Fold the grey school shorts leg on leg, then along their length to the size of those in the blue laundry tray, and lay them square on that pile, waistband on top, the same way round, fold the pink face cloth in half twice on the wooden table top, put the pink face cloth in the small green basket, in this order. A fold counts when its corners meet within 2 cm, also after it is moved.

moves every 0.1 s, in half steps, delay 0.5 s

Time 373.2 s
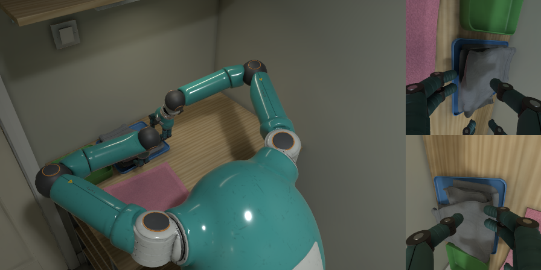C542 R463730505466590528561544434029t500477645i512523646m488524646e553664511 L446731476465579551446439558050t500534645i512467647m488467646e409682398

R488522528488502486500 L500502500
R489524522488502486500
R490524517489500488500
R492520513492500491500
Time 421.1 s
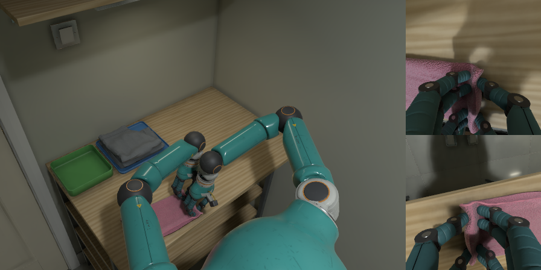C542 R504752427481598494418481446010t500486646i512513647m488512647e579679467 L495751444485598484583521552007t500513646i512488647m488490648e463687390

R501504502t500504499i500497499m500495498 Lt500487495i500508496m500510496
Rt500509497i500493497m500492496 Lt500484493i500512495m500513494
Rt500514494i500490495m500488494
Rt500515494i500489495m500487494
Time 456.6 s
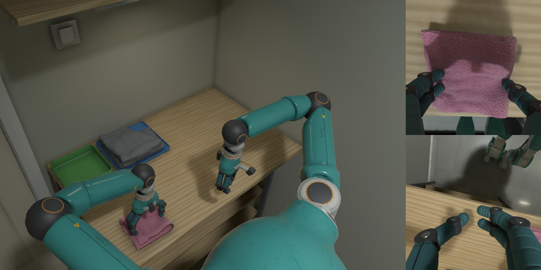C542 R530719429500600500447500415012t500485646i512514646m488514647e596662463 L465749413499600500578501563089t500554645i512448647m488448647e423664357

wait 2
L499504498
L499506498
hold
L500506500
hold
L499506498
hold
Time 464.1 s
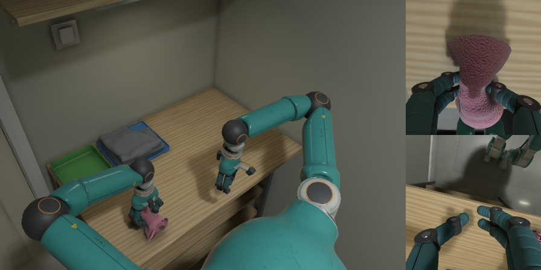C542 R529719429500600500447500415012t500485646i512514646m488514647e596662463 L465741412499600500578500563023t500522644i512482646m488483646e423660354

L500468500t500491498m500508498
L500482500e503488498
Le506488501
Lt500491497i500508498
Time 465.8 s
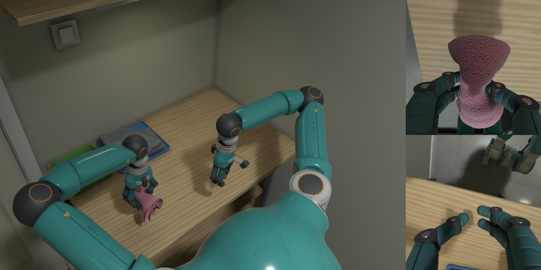C542 R524719438500600501447501415012t500485646i512514646m488514647e591662471 L459727422499600500578500563022t500522645i512483646m488483646e420653359

B510499500
hold
hold
hold
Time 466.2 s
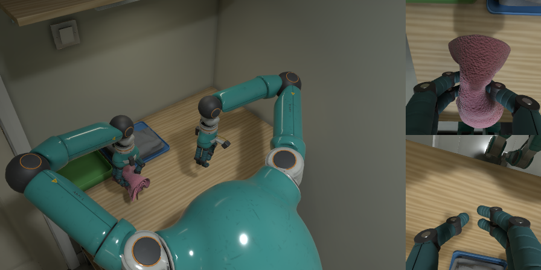C542 R510719460500600500447500415012t500485646i512514646m488514647e577662494 L446727444500600500578500563022t500522645i512483646m488483646e405653382

hold
hold
hold
hold
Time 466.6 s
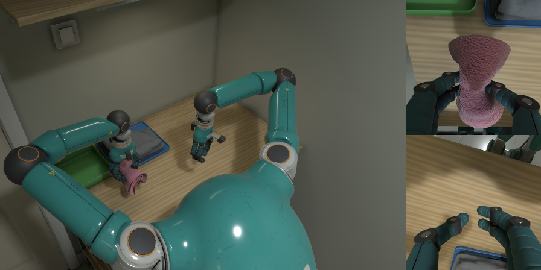C542 R510719461500600501447500415012t500485646i512514646m488514647e576662496 L445727445499600500578500563022t500522645i512483646m488483646e404653384

L487498499
L474498501
L465498502
L461496500
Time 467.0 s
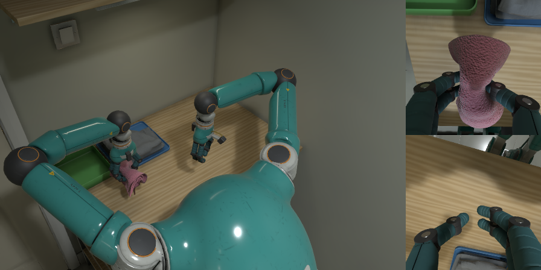C542 R509719462500600500447500415012t500485646i512514646m488514647e576662496 L445727445499600500578500563022t500522645i512483646m488483646e404653384

L457494501500498500500
L453494503
L449494504
L446494503i500508497
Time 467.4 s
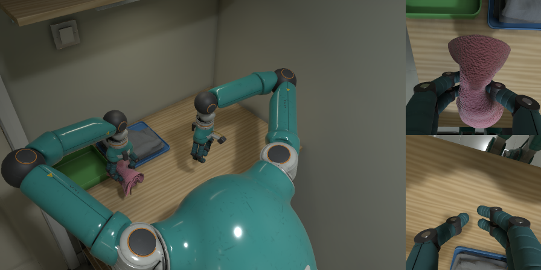C542 R509719462500600500447500415012t500485646i512514646m488514647e576662496 L440727446500600500578500563022t500522645i512483646m488483646e403654382

L444494507
L444492510
L442492511501498502500
L440492512
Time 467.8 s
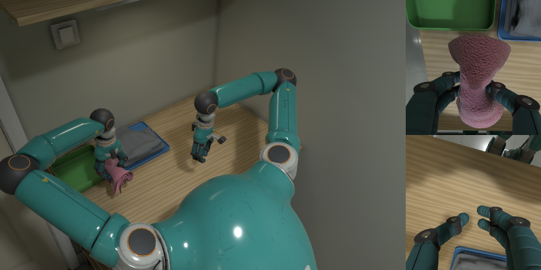C542 R509719462500600500447500415012t500485646i512514646m488514647e576662496 L430725446500600500578500563022t500522645i512483646m488483646e400655378

L438492516498498501500
L440492519e505502514
L443496523e507500517
L444496522
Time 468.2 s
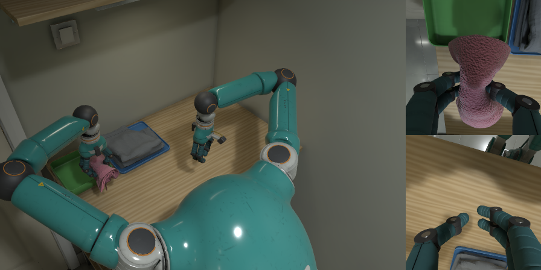C542 R509719462500600500447500415012t500485646i512514646m488514647e576662496 L417724448500600500577500564022t500522645i512483646m488483646e399656376

L447502522
L451506524501498502500
L457512522
L462516522
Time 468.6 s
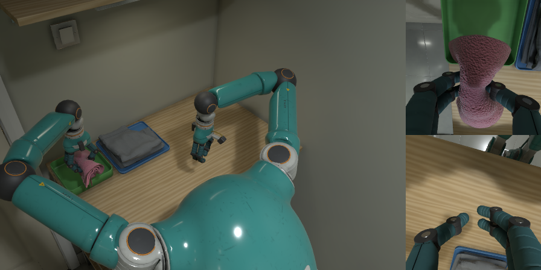C542 R509719462500600500447500415012t500485646i512514646m488514647e576662496 L404722452500600500577500564022t500522645i512483646m488483646e399657378

L466520521
L472522519500498500500
L475520517
L480516514
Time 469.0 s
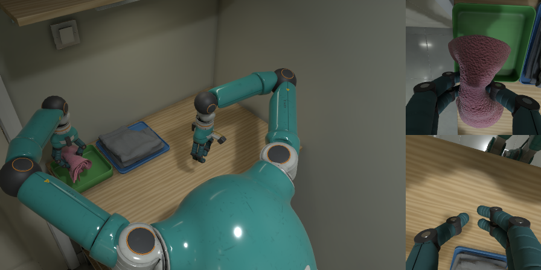C542 R509719462500600500447500415012t500485646i512514646m488514647e576662496 L393723457500600500576500565022t500522645i512483646m488483646e400660383

L488510508
hold
L500500500
hold
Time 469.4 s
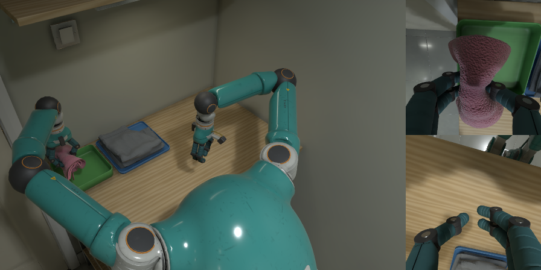C542 R509719462500600500447500415012t500485646i512514646m488514647e576662496 L387728462500600500576500565022t500522645i512483646m488483646e402665389

hold
hold
hold
hold
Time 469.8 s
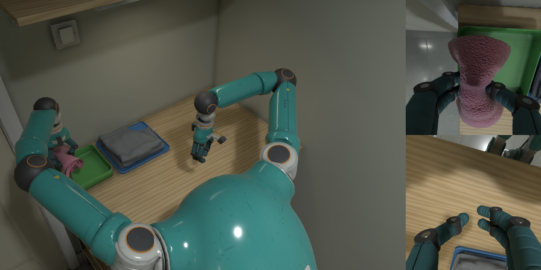C542 R509719462500600500447500415012t500485646i512514646m488514647e576662496 L385729463500600500576500565022t500522645i512483646m488483646e403666390

L500510500
L500520500
L501526502
L501526502
L501526502
L505524504
L507520507
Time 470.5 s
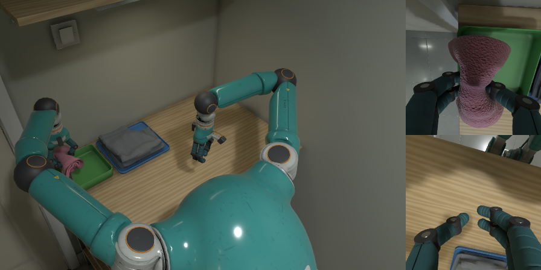C542 R509719462500600500447500415012t500485646i512514646m488514647e576662496 L385731463500600500576500565022t500522645i512483646m488483646e403667390

L510516508
L511510509
L512508511
L514508513
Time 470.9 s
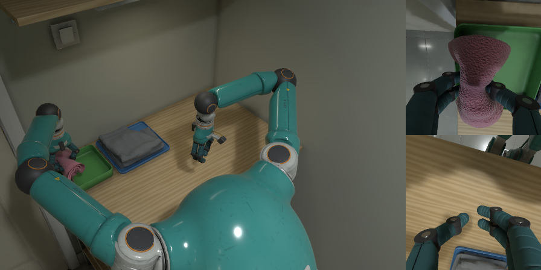C542 R509719462500600500447500415012t500485646i512514646m488514647e576662496 L385736463500600500576500565022t500522645i512483646m488483646e403670391

L516508513
L517510515
L515512514
L514512513
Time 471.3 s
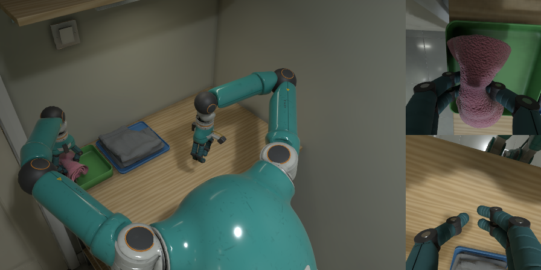C542 R509719462500600500447500415012t500485646i512514646m488514647e576662496 L388739465500600500576500565022t500522645i512483646m488483646e404672393

L514512513
L512514511
L512514511
L511512509
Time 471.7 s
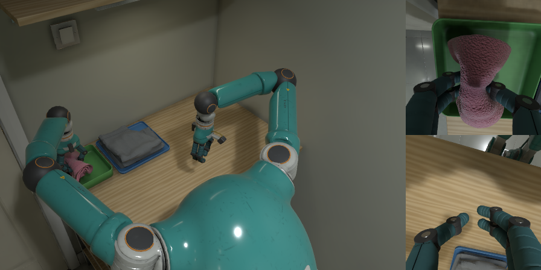C542 R509719462500600500447500415012t500485646i512514646m488514647e576662496 L391742468500600500576500565022t500522645i512483646m488483646e406673395

L510512508
L506512505
L505510504t500490497
L502508503
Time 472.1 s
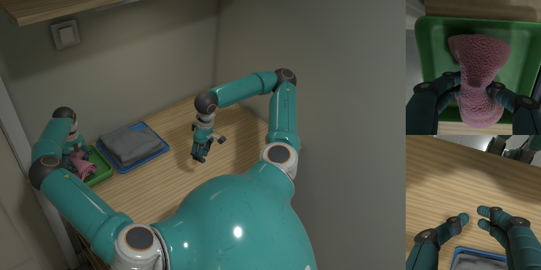C542 R509719462500600500447500415012t500485646i512514646m488514647e576662496 L394745471500600500576500565022t500522645i512484646m488483646e407675398

L501508502m500508498
hold
hold
hold
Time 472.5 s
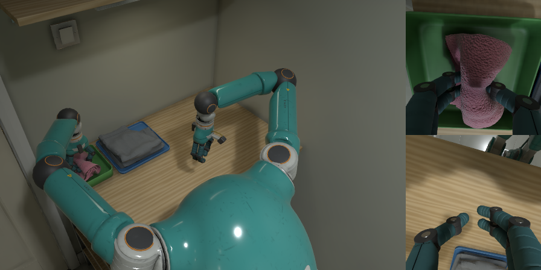C542 R509719462500600500447500415012t500485646i512514646m488514647e576662496 L396747472500600500576500565022t500522645i512484646m488484646e408676399

L500504500
L500506500
hold
hold
L500506500
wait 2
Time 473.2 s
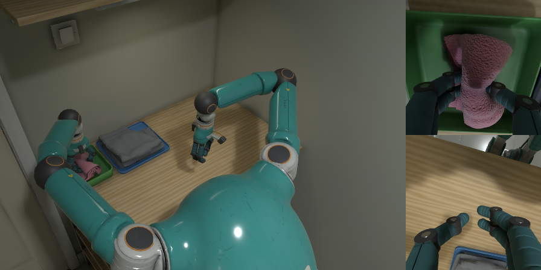C542 R509719462500600500447500415012t500485646i512514646m488514647e576662496 L396748473499600500576500565022t500523645i512484646m488484646e409677400

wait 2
Lt500493498i500505499m500505499
Lt500502500i500494501m500494500
Lt500513500i500481501m500482500
Lt500516500i500478500m500478500
L499506498t500515500i500479500m500479500
Lt500509500i500483500m500483500
Lt500503500i500488500m500488500
Lt500499500i500492500m500492500
Li500497500m500497500
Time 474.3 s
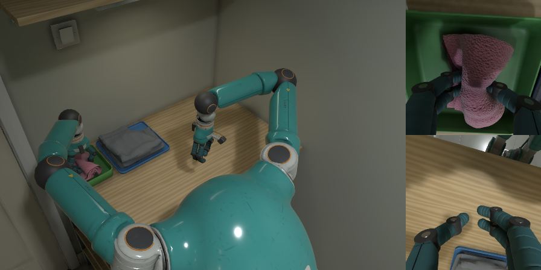C542 R510719462500600500447500415012t500485646i512514646m488514647e576662496 L396748473499600500576500565032t500528645i512479646m488479646e409677400

L499506498t500494499i500506500m500506500
Lt500491499i500511500m500511500
Lt500490499i500512500m500512500
L502506499t500492499i500510500m500510500
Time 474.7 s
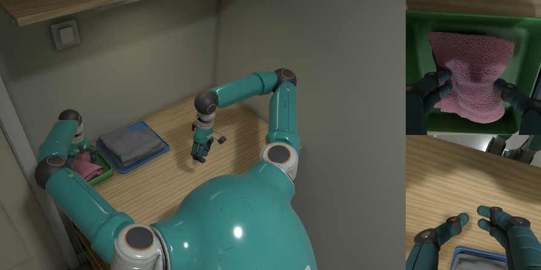C542 R509719462500600500447500415012t500485646i512514646m488514647e576662496 L396748473499600500576500565068t500541645i512457646m488457646e409677400

Lt500495500i500507500m500507500
Li500505500
Lm500504500
Lt500500501
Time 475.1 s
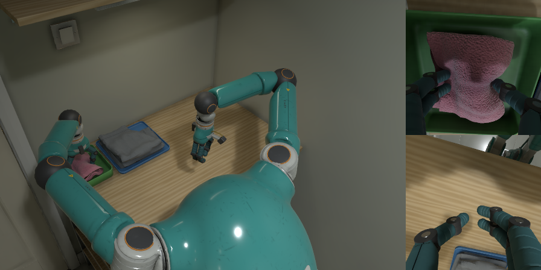C542 R509719462500600500447500415012t500485646i512514646m488514647e576662496 L396749473499600500576501566057t500535645i512461646m488461646e409677400

hold
Lt500501500
hold
Lm500501501
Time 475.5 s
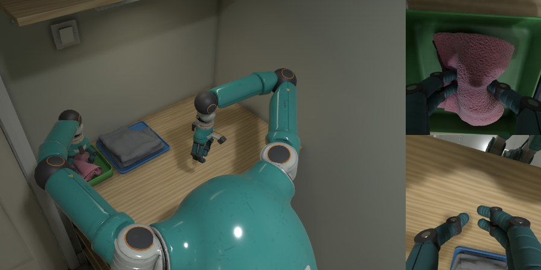C542 R509719462500600500447500415012t500485646i512514646m488514647e576662496 L396749473499600500576501566045t500530645i512468646m488469646e409677400

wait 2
Lt500502501i500499501m500499501
Lt500511501i500491501m500491500
Lt500520501i500482501m500482500
Lt500521500i500480500m500480500
L499508498i500481500m500481500
Li500485499m500485499
Li500489499m500489499
hold
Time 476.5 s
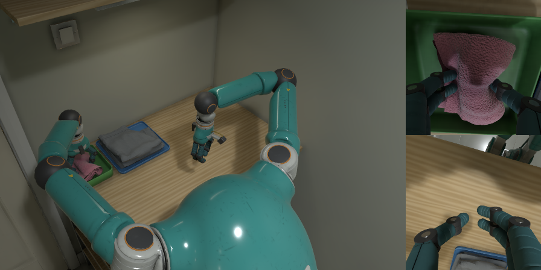C542 R510719462500600500447500415012t500485646i512514646m488514647e576662496 L396749473499600500576501565060t500540646i512463647m488463647e409677400

hold
Li500499500m500498500
Li500501500m500500501
Lm500501501
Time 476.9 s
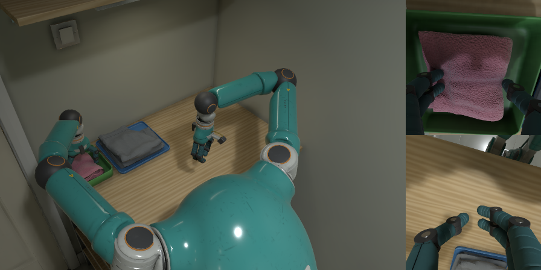C542 R510719462500600500447500415012t500485646i512514646m488514647e576662496 L396749473499600500576501565091t500554646i512445646m488445646e409677400

Lt500496500i500503501m500503501
Lt500492500i500507502m500507501
Lt500488500i500511502m500511501
Lt500490500
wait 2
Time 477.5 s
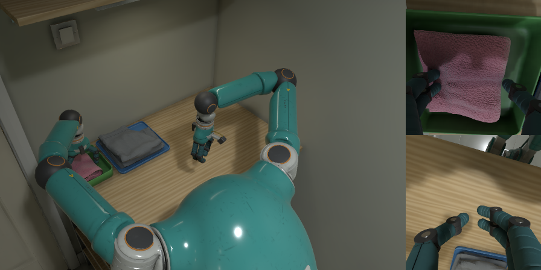C542 R509719462500600500447500415012t500485646i512514646m488514647e576662496 L396749473499600500576501565094t500553646i512442646m488442646e409677400

Lt500501500i500504500
Lt500502500i500503500m500503500
L503504501t500503500m500502500
Lt500500499i500504500m500504500
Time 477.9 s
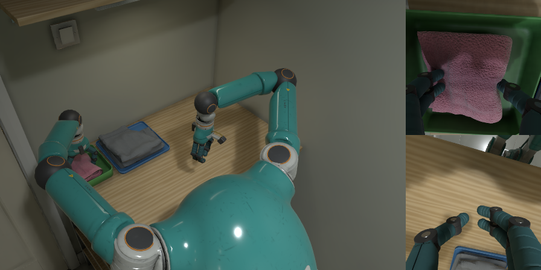C542 R509719462500600500447500415012t500485646i512514646m488514647e576662496 L396749473499600500575501566076t500542646i512449647m488449647e409677400

Lm500503500
Lt500501500i500503500
Lt500501500i500503500m500503500
L500506500
Lm500502500
Li500502500
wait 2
Lt500501500i500501500m500501500
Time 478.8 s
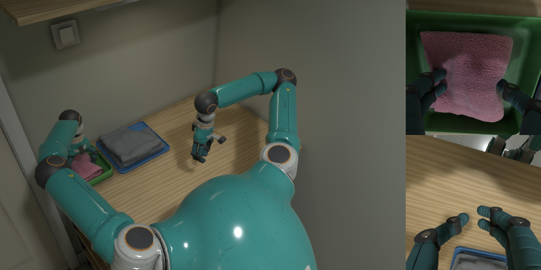C542 R509719462500600500447500415012t500485646i512514646m488514647e576662496 L396749473499600500576501566076t500544645i512451647m488451646e409677400

Lt500506500i500497500m500497500
Lt500511500i500494500m500494500
Lt500512500i500493500m500493500
Li500493500m500493500
Li500494500m500494500
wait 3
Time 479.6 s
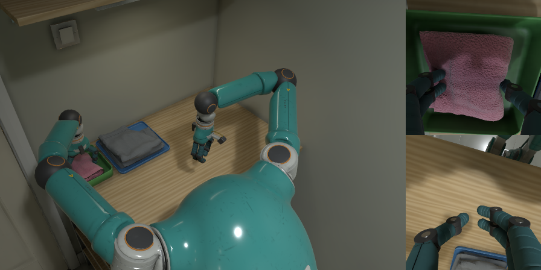C542 R510719462500600500447500415012t500485646i512514646m488514647e576662496 L396749473499600500576501565089t500553645i512448646m488448646e409677400

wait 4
Li500499501m500499501
Li500500501m500500501
hold
hold
Li500501500
Lm500501500
hold
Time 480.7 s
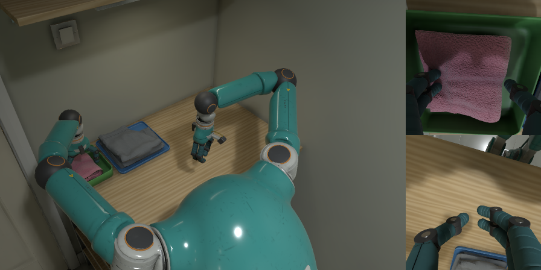C542 R509719462500600500447500415012t500485646i512514646m488514647e576662496 L396749473499600500576501565097t500557645i512443647m488443647e409677400

Li500501500
L500498500
L502494499m500501500
L502488499501500497500i500501500
L502482499
L500476500
L500474500
L501472497
L501472497
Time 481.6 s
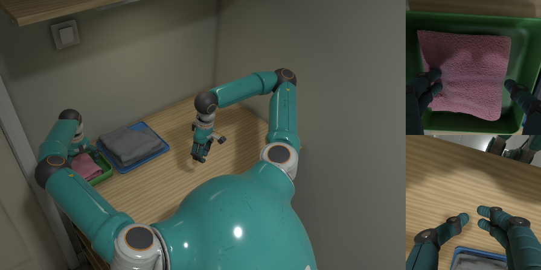C542 R509719462500600500447500415012t500485646i512514646m488514647e576662496 L396748473499600500576501565097t500557645i512443647m488444647e409676400

L503472498
L504474495
L504476492499500498500
L503476491
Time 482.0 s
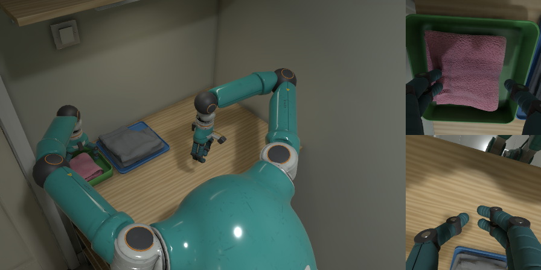C542 R509719462500600500447500415012t500485646i512514646m488514647e576662496 L396742472500600500576500565096t500557645i512444647m488444647e408673399

L503480491
L504484492
L501490494
hold
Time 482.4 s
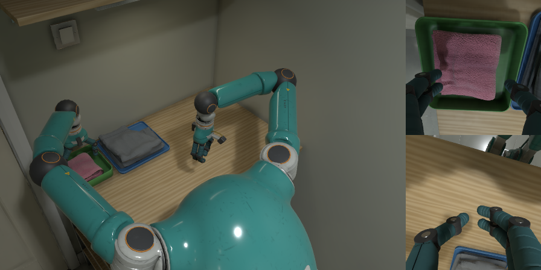C542 R509719462500600500447500415012t500485646i512514646m488514647e576662496 L397736471500600500576500565096t500557645i512444647m488444647e407670397

L500500500
hold
hold
L505504497502500499500t500492500i500508500m500508500
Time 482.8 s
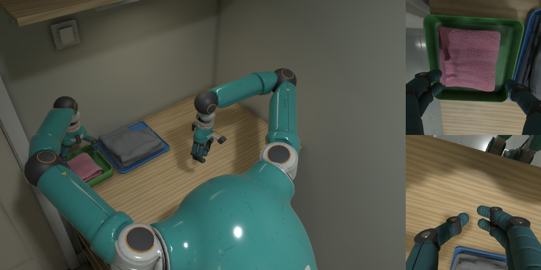C542 R509719462500600500447500415012t500485646i512514646m488514647e576662496 L398732470501600500576500565096t500557645i512444647m488444647e407668396

L509508492t500488500i500512500m500511500
L509510489500500500500i500511500m500511500
L509512489i500505500m500504500
L512516489t500506500i500501500
L513518486t500502501i500504500m500503500
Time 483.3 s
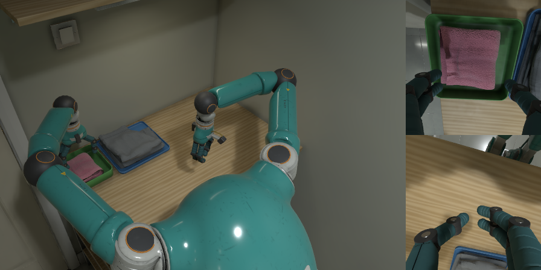C542 R509719462500600500447500415012t500485646i512514646m488514647e576662496 L398732469501600500576499565093t500556645i512445647m488445647e406668395

L510518486t500499500i500501500m500502500
L509520489t500495500i500501500
L507520493t500495500i500503500m500503500
L504520495t500498500i500499500m500501500
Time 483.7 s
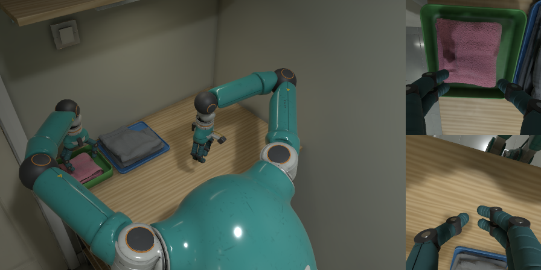C542 R509719462500600500447500415012t500485646i512514646m488514647e576662496 L401735467501600500576499565075t500547645i512455647m488455647e404668392

L502518499t500497500i500503500m500503500
L502516499501500502500t500500499i500499500m500499500
L500514500i500499500
L499512498t500501500
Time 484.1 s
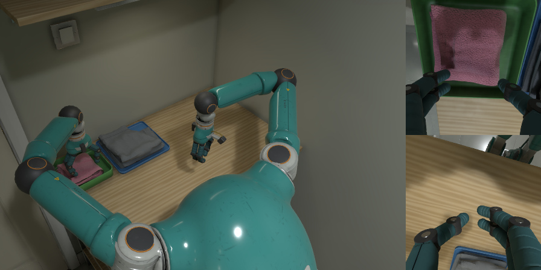C542 R509719462500600500447500415012t500485646i512514646m488514647e576662496 L403739464501600500576499565072t500546646i512457647m488457647e403669390

L497512499
L496512498
L498510497
L497508495
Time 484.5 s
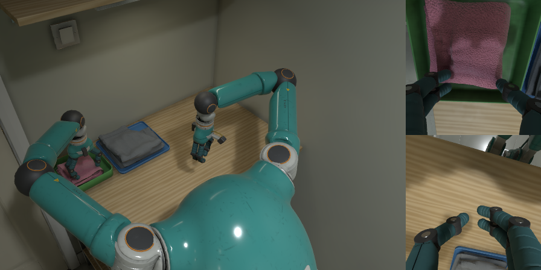C542 R509719462500600500447500415012t500485646i512514646m488514647e576662496 L403743464500600500576500565070t500544645i512458647m488457647e402671390

L495508496
L495508496
L494506495
L494504495
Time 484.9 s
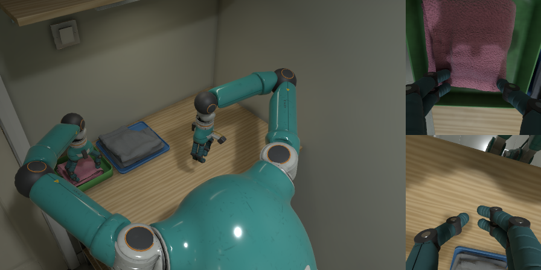C542 R509719462500600500447500415012t500485646i512514646m488514647e576662496 L402745464500600501576500565071t500545645i512457647m488457647e402672390

L495504496
L495504496
L495504496
L498506497
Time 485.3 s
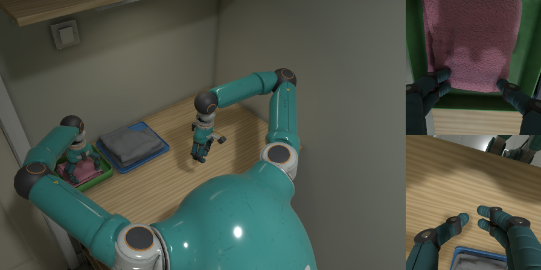C542 R509719462500600500447500415012t500485646i512514646m488514647e576662496 L401747463500600501576499565071t500545646i512457647m488457647e401672389

L499506498i500499500
Lt500499500
L499504498
hold
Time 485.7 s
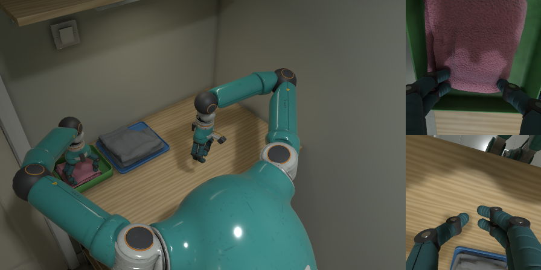C542 R509719462500600500447500415012t500485646i512514646m488514647e576662496 L400747462500600501576500565071t500545646i512457647m488457647e401673388

hold
Li500498500
Lm500499500
L500504500
L500508500
L500512500m500499499
L499512498
L499512498t500499500m500499500
L499514498
